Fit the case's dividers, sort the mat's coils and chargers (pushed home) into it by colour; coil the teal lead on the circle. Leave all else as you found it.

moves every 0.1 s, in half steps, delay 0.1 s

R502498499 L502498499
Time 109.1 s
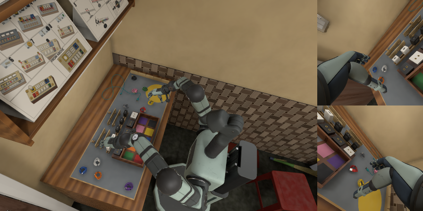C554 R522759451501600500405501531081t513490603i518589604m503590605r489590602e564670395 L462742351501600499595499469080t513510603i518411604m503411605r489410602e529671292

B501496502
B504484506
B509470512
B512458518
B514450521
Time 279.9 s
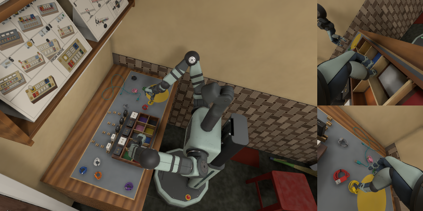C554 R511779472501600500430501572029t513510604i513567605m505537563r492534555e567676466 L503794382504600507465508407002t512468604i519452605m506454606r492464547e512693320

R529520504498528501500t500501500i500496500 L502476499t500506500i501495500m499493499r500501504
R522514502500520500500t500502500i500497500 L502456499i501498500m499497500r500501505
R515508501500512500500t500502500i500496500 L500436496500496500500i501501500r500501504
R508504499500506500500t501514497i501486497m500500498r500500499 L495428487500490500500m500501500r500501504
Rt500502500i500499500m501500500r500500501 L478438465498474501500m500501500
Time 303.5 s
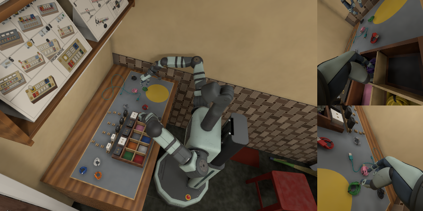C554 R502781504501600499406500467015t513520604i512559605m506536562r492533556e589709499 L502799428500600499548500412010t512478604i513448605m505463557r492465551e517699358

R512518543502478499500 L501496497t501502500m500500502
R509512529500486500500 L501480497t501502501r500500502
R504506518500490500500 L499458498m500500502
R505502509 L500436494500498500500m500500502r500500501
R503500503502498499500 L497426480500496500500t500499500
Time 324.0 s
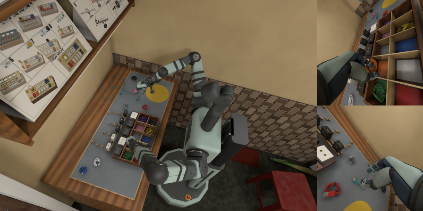C554 R495766470500600500402500521014t512521604i513558605m505537562r492534555e579693489 L488785373500600500549500413007t513474604i513447605m506463553r492464547e520687304

L504506500m500500502r500501502
hold
hold
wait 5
L499500498
hold
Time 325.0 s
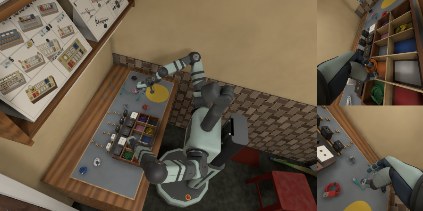C554 R495766470500600500402500521014t512521604i513558605m505537562r492534555e579693489 L488786374500600500548500413007t513475605i513446606m506463555r492465549e519688305

L501498497m500500501r500500501
hold
hold
L504514499
L504528500
L501534504
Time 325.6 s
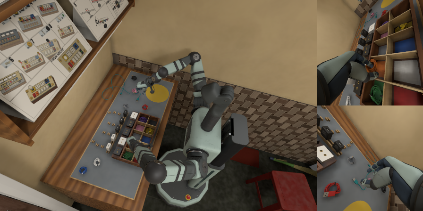C554 R495766470500600500402500521014t512521604i513558605m505537562r492534555e579693489 L489788374500600500548500413007t513475605i513446606m506463556r492465550e518688305

L500532504500502500500
L498530507
L497528508
L500526504
L502522499
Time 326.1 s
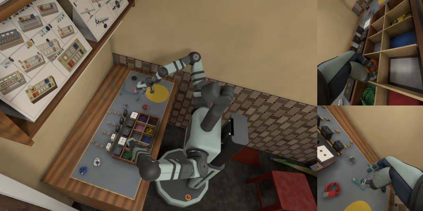C554 R495766470500600500402500521014t512521604i513558605m505537562r492534555e579693489 L488797375500600500548499412007t513475605i513446606m506463556r492465550e513694308

L501512497
hold
hold
L502498499
R497500499500498500500t500499500i500501500 Lt501496499i500504499
R481512496500486500500 Lt500499500i500501500
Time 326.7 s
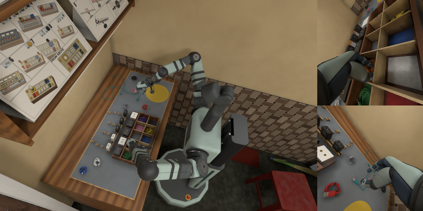C554 R495766470500600500402500521014t512521604i513558605m505537562r492534555e579693489 L488799375500600500548500412007t513475605i513446606m506463556r492465550e511697309

R462528495502470499500 Lt500501500i500499500
R444542493502456499500
R433548491500446500500 Lt500501500i500499500
R433548491498444501500 Lt500501500i500499500
R438544494499450503500 Lt500503500i500497500
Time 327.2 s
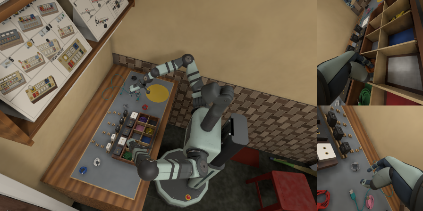C554 R481776468501600500401501484016t512520604i513559605m505537562r492534555e569698489 L488799375500600500548500412010t513476605i513445606m506463556r492465550e511696309

R450536493501460502500 Lt500504500i500496500
R463526493500470500500 Lm500500502r500501502
R476518494500478500500 Lt500501500i500499500m500501504r500501503
R486512497501486502500 L502496499m500500504r500501504
R491506499501492502500 L502482499i500501499m500500504
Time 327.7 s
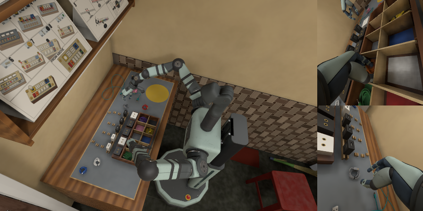C554 R470784467501600500411501454016t512520604i513559605m505537562r492534555e555705484 L488799375500600500548500412015t512480605i513441606m506463558r492466552e511696309

R495502498500496500500 L500464500r500500502
L500444500500498500500
L499430492500496500500m499500501r500500501
L485434461500482500500
L466444427500464500500
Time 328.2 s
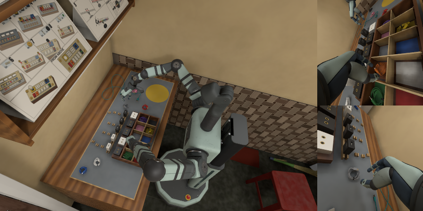C554 R469785467501600500412501452016t512520604i513559605m505537562r492534555e553706483 L487786374500600500550500414014t512479605i513442605m505463562r492466555e517689307

L456452406500452500500
L452458396500448500500e544488441
L450460395500446500500
L450462395500446500500
L453462398500448500500
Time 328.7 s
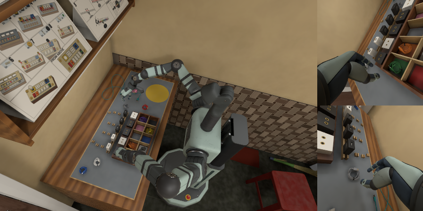C554 R469785467501600500412501452016t512520604i513559605m505537562r492534555e553706483 L474774348500600500584500446014t512479605i513442605m505463562r492466555e530683292

L456464406500452500500
L465472425500462500500
L476480449498474501500
L490488474498486501500
hold
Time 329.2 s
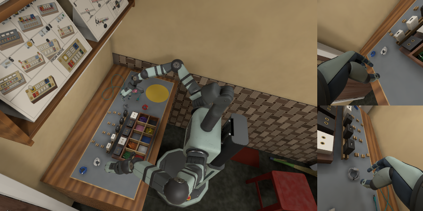C554 R469785467501600500412501452016t512520604i513559605m505537562r492534555e553706483 L465767327501600500598500479014t512479605i513442605m505463562r492466555e537681286

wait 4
L503500501
hold
hold
R501498497
hold
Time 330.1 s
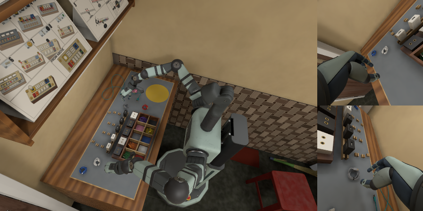C554 R469785467501600500412501452016t512520604i513559605m505537562r492534555e553706483 L465767327500600500598500479014t512479605i513442605m505463562r492466555e538680287

R504502499
R512520498499500503500
R519540495
R520548497
R516548496
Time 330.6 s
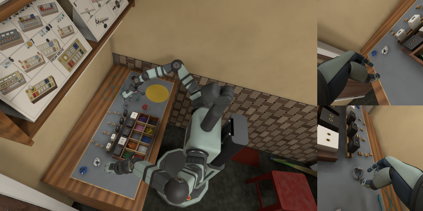C554 R471791466500600500412500452016t512520604i513559605m505537562r492534555e554708485 L465767327500600500598500479014t512479605i513442605m505463562r492466555e538680287

R509542496501502502500
R506536498
R504520499
hold
hold
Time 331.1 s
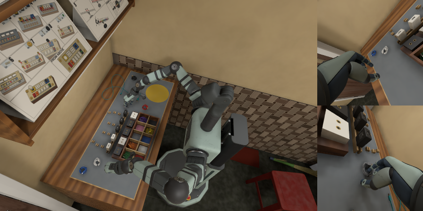C554 R473800466499600500412499453016t512520604i513559605m505537562r492534555e553713486 L465767327500600500598500479014t512479605i513442605m505463562r492466555e538680287

Rt500502500
Rt500505500i500496500
hold
Rt500504500
Rt500504500i500496500
Rt500504500i500496500
Rt500504500i500496500
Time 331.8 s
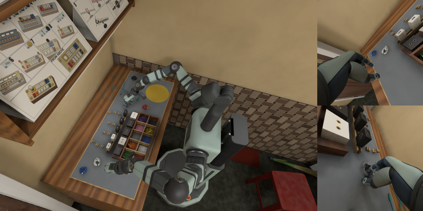C554 R473800466499600500412499453008t513525604i513556605m505537562r492534555e553713486 L465767327500600500598500479014t512479605i513442605m505463562r492466555e538680287

Rt500504500i500496500
Rt500504500i500496500
Rt500504500i501495500
Rt500504500i501495500
Rt500504500i500498500
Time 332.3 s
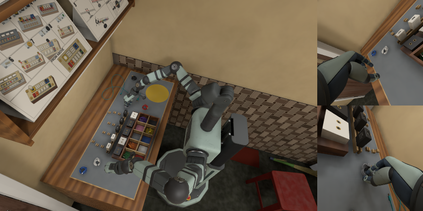C554 R473800466499600500412499453000t513531604i513550605m505537562r492534555e553713486 L465767327500600500598500479014t512479605i513442605m505463562r492466555e538680287

Rt500503499i500497499
Rt501507497i501492497m500500499r500500498
Rt501510495i502488495m500500497
Rt501510496r500500497
Rt501511496m500500497
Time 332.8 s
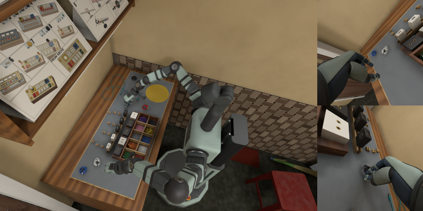C554 R473800466499600500412499453000t513533604i513547605m505537560r492534554e553713486 L465767327500600500598500479014t512479605i513442605m505463562r492466555e538680287

Ri502490497m500500497r500500498
Rr500500498
Rm500500497r500500498
hold
Rm500500498r500500498
Ri501490496m500500498r500500498
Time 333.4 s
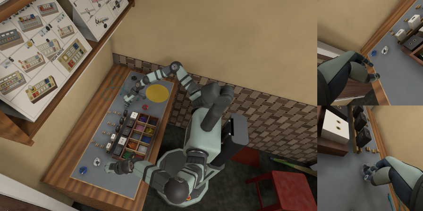C554 R473800466499600500412499453000t513533604i514547605m505537555r492534550e553713486 L465767327500600500598500479014t512479605i513442605m505463562r492466555e538680287

hold
R502494499
R502472499m500500499r500501499e505494502
R502446499
R502422495
R507412485
